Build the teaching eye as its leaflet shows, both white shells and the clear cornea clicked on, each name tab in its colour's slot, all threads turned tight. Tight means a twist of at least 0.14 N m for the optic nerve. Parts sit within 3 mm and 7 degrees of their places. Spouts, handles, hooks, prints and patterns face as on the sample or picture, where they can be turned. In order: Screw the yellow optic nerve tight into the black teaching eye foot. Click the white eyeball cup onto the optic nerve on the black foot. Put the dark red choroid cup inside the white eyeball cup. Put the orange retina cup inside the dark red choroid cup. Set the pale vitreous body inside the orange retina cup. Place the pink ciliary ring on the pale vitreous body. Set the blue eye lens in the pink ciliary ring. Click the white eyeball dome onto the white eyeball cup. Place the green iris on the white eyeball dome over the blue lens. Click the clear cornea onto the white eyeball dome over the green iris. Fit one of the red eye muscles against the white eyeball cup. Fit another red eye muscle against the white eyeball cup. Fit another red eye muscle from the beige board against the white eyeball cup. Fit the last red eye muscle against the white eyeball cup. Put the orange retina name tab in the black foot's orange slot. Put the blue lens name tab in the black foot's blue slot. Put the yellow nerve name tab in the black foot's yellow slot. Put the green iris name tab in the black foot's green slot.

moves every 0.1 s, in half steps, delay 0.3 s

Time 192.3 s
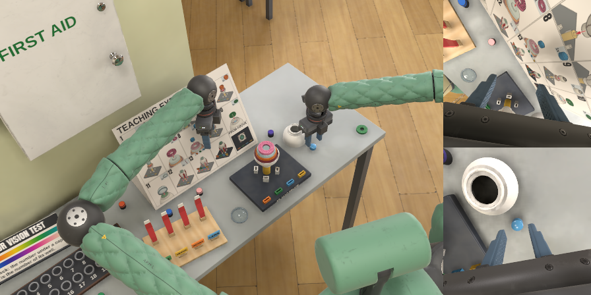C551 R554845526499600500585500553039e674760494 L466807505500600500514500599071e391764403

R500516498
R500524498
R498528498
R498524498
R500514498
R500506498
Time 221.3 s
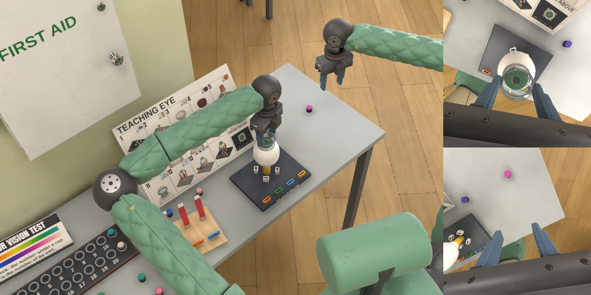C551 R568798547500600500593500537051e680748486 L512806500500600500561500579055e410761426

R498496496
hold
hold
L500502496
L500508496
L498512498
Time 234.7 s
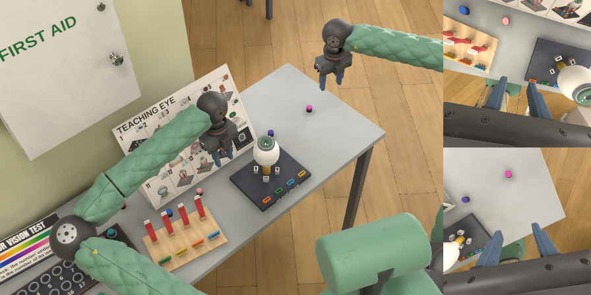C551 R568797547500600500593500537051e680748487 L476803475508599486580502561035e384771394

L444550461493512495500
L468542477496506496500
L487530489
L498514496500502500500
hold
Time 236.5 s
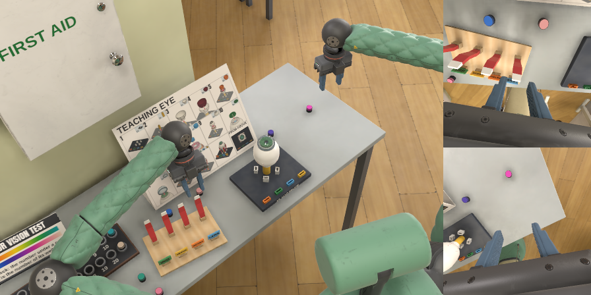C551 R568797546500600500593500537051e679748487 L455819461514596476588499548035e373783373

L500522498e503506508
Le503502508
hold
L502498498500500500477
hold
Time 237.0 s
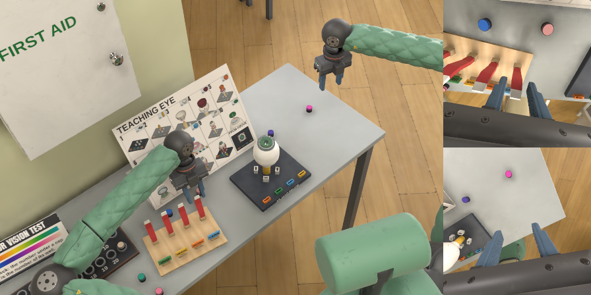C551 R567797547500600500593500537051e679748487 L454829461513596477588500548035e373787372

hold
hold
L500496498
L500488498500500500493
L500478498
L502462498500500500504
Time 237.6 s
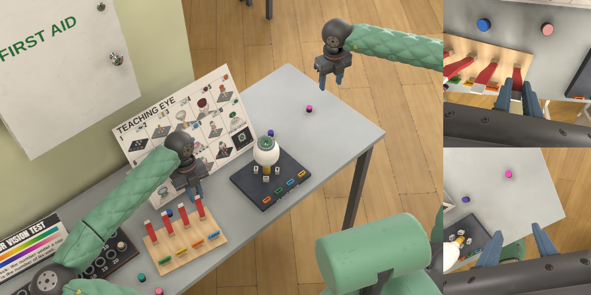C551 R568797547500600500593500537051e679748487 L454829461513596477588500548018e373787372

L504450504
L512452525500502500500
L521462550500506502500e527478566
L531476573500512502500e539482591
L539484589500518500500e546492602
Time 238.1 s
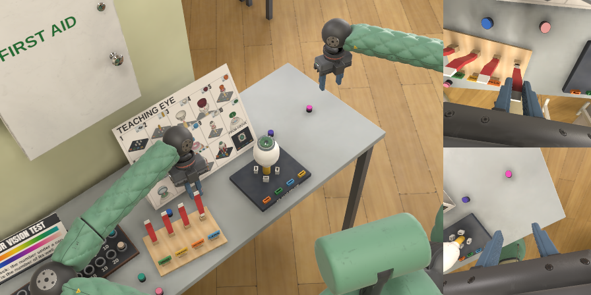C551 R567797546500600500593500537051e679748487 L454822461513596477588500548018e373785373

L543488594502522500500e555490607
L545490590502522500500e558464595
L549488590502522500500e566462598
L554486583502520500500e568480596
L562490580500520500500e576474595
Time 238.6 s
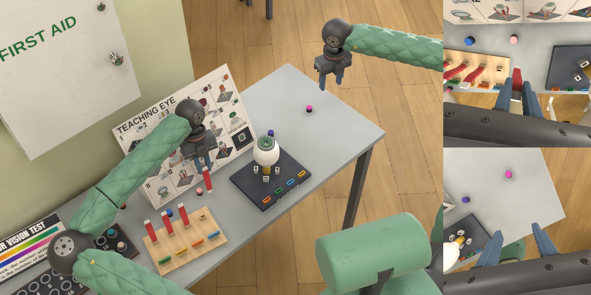C551 R568798547500600500593500537051e679748487 L463817482509596475593500537018e383780395

L568490574500522500500e581462588
L577488563500522500500e583472584
L584486556500522500500e585490584
L587488548500520500500e582498576
L588492540500520500500e584506574
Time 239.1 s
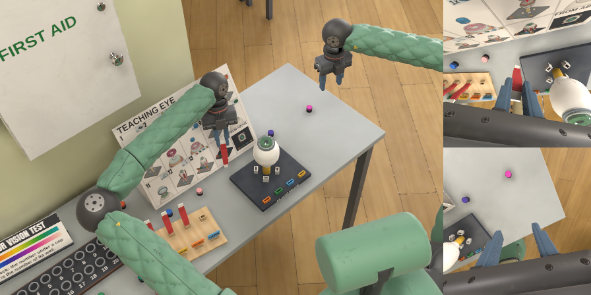C551 R568798547500600500593500537051e680748487 L478814505504596473599500517018e401769418

L591500527500520498500e581510568
L590510517498520498500e574516559
L568522495498516500500e550518539
L544532478500510500500
L519530472
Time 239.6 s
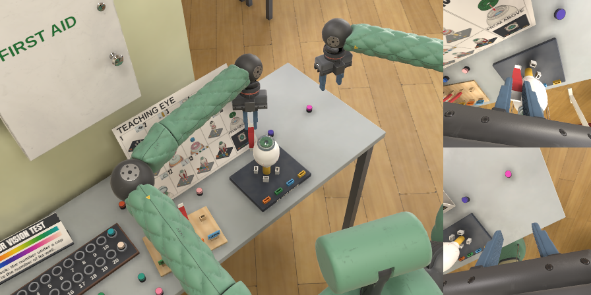C551 R568797547500600500593500537051e679748487 L502813518499596471600500497018e421766437

L504520476500502498500
L499510486
hold
hold
hold
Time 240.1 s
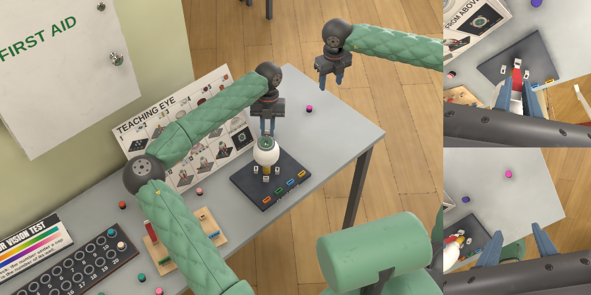C551 R568797546500600500593500537051e679748487 L513820515497596471599500489018e426769441

hold
L498496496
L496496496
L495496494
hold
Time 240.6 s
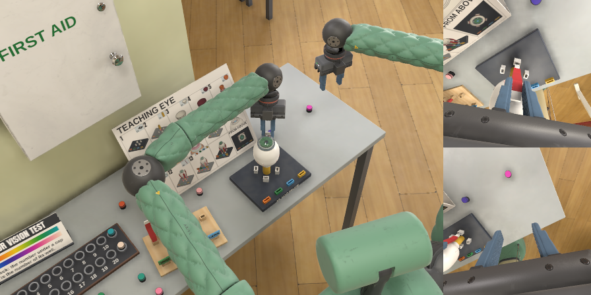C551 R568797547500600500593500537051e679748487 L514821515497595470599500488018e426770441

hold
hold
L500502496504500500500
L499508494506502497500
L497510494506502497500
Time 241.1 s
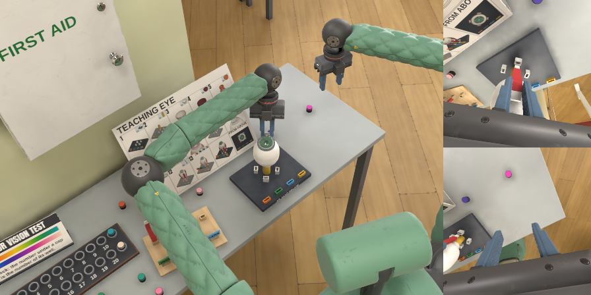C551 R568797547500600500593500537051e679748487 L513820514497595470599500488018e425770441

L497510494504500498500
L499514494504500500500
L499518492506500499500e500514504
L499518492e500508502
L499512494504500500500e500510502
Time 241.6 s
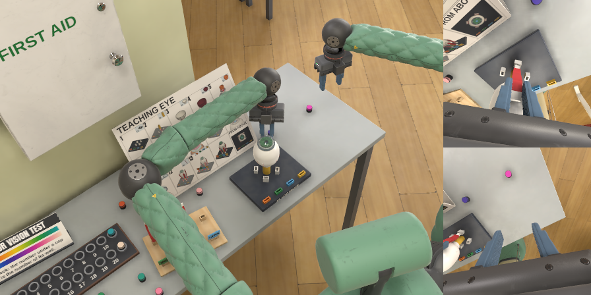C551 R568797547500600500593500537051e679748487 L513823513498597474599499488018e423772439

hold
L498500496
hold
hold
L500498498
hold
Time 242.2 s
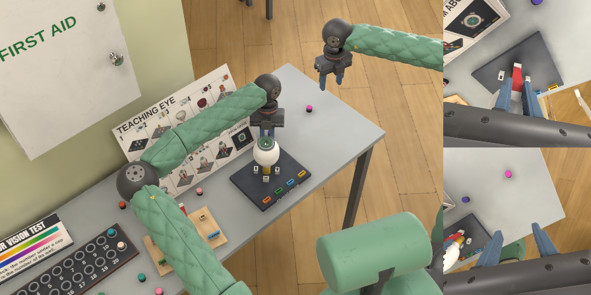C551 R568797547500600500593500537051e679748487 L513827512498597478599499488018e421772438

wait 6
L500498496500500500511
hold
hold
L498496498
L498494500
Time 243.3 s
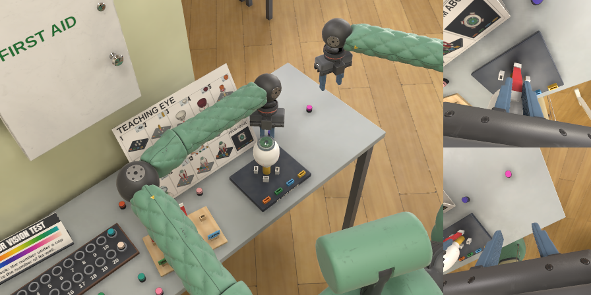C551 R568797547500600500593500537051e679748487 L513827513498597477599499488018e421772439

L499488506
L498480516
L487466531502498498500
L469458537502496498506
L438462526500490500500e491492491
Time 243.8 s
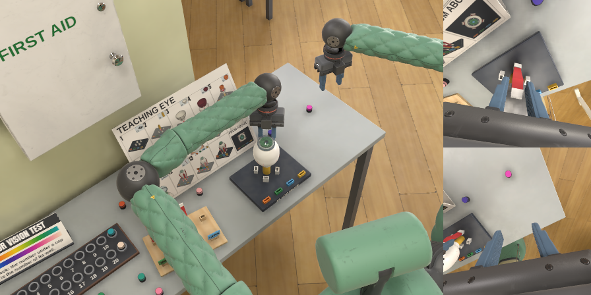C551 R568797547500600500593500537051e679748487 L513826513498597477599499488029e422772439

L414474506500486500500e470496477
L402482484500482500500e450506463
L404490463500482500500e439508450
L414494446500482500500e436510444
L419492436498480500500e436508438
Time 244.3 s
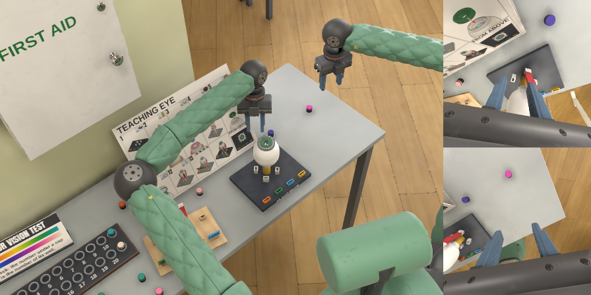C551 R568798547500600500593500537051e679748487 L501818520500597477600499494035e419769436

L426492427498480498500e437508434
L428494421498480498500e437510428
L434494418498482500500e441512427
L437494416498482500500e444510425
L437494412496480500500e446510419
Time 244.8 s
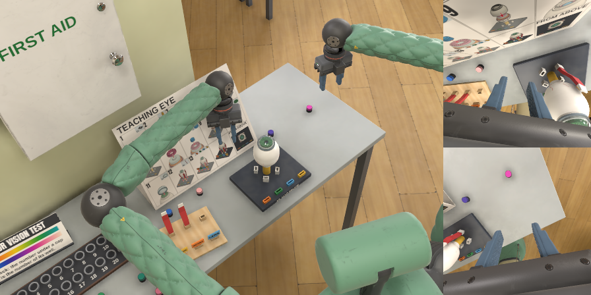C551 R568797547500600500593500537051e680748486 L478817506505597477599498512035e399769417

L439494412496480498500e450512417
L439492410496480498500e454516416
L441492411496482500500e458516416
L439494412496482500500e461516413
L441496413496482500500e465514411
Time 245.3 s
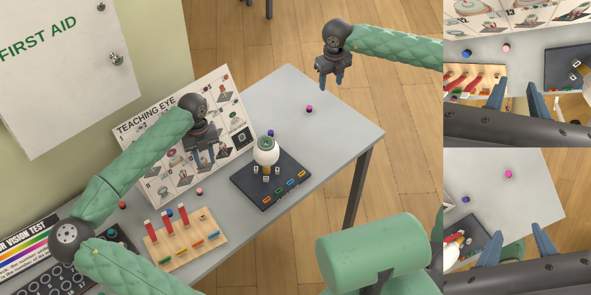C551 R568797547500600500593500537051e680748487 L461816483509597477595498530035e383771392

L448502421498486498500e472516418
L455506432498490500500e477518430
L472512457498494500500e488514461
L486514477e494512484
hold
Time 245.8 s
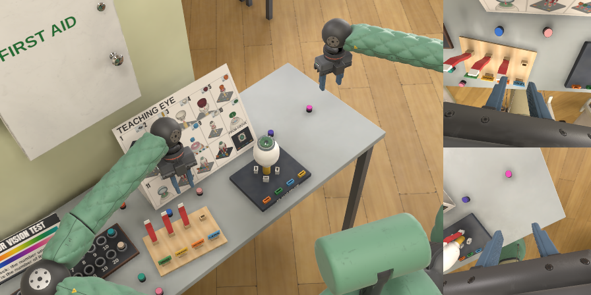C551 R568797546500600500593500537051e679748487 L446816460514596476589499545035e373774366

L500500498
hold
hold
hold
hold
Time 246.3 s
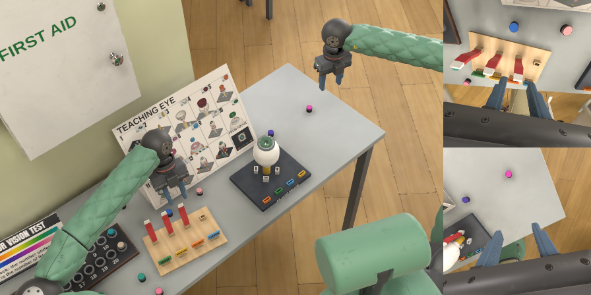C551 R567797547500600500593500537051e679748487 L441818454514596476588499548035e370776358

L504498500
L506498501
hold
hold
hold
L500510498
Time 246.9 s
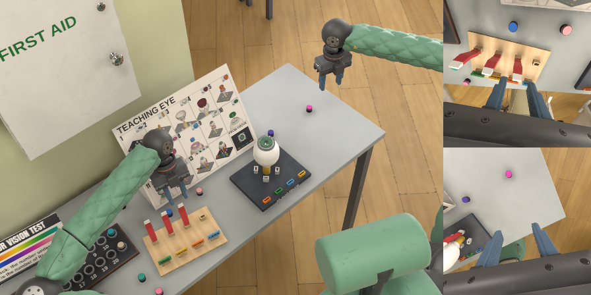C551 R567797546500600500593500537051e679748487 L442818454514596476588499548035e371776359

L500524498502498502500
L500538498502498504500
L500544498
L500536498
L500522498502500500478
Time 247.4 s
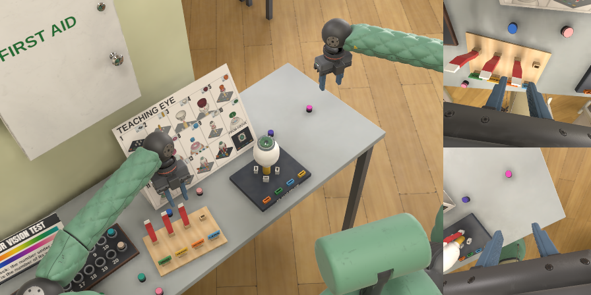C551 R567797546500600500593500537051e679748487 L442822454514596477588499548035e370777359

hold
hold
hold
hold
hold
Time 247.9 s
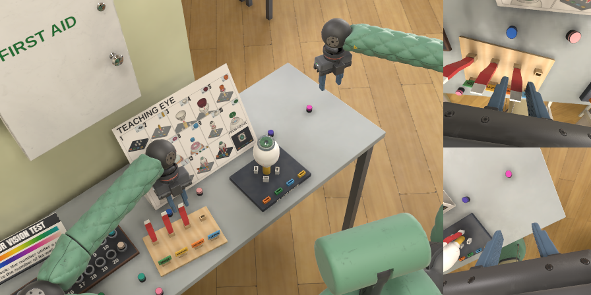C551 R567797546500600500593500537051e679748487 L442829454513597477588500548021e370781358

L502496498500500500493
L502488498
L502478498e505488514
L502460500500500500504
L506450503500498502500
L522452522500492502500
L545462544500484500500
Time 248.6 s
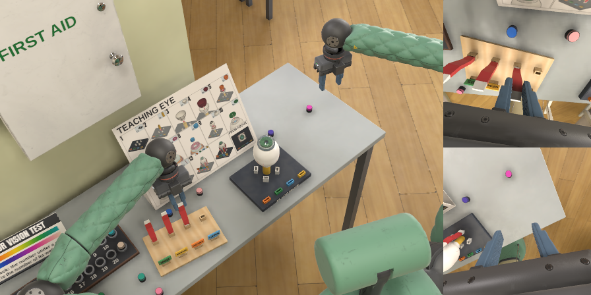C551 R567797546500600500593500537051e679748487 L442827454513597477588500548018e370779358

L565472566502470500500e526478582
L580478583502456502500e536470597
L587482588502450500500e540474599
L589482588502450500500e544478598
L591484588502448498500e545482594
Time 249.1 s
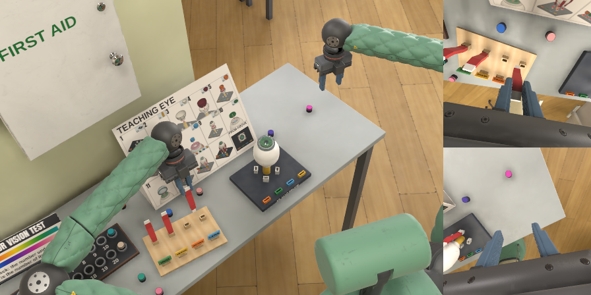C551 R567797546500600500593500537051e679748487 L450817463515597479581500559018e373774369

L595488585502448496500e549486594
L596498581500448496500e553490593
L596510573500450496500e553494585
L588520554499458494500e545502570
L576528533499468494500e536510557
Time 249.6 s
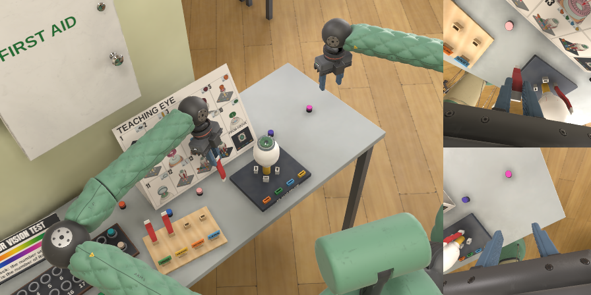C551 R568797547500600500593500537051e679748487 L474813488523597489545500589018e385766393

L550526513500482496500
L528518501502492498500
L512508497
L502500498
hold
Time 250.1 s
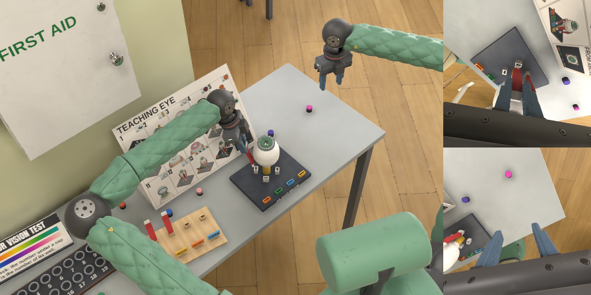C551 R568797547500600500593500537051e679748487 L495819501529596496513501599018e395765409

hold
hold
hold
L498496496
L496496496
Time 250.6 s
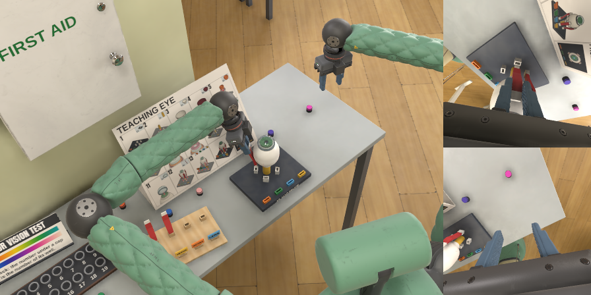C551 R568797547500600500593500537051e680748487 L497820501529596497512500599018e395766410

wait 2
L500498496
hold
L500500498500500502500
L502506498500500504500
L502508498503500506500
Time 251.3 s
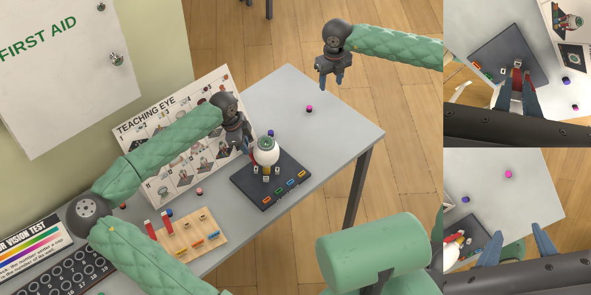C551 R568797547500600500593500537051e679748487 L496820501529596497512500599018e395766409

L502510498
L502512498500500504500
L504516496500500504500
L504518496500500504500e512502515
L504516496500500504500e512502515
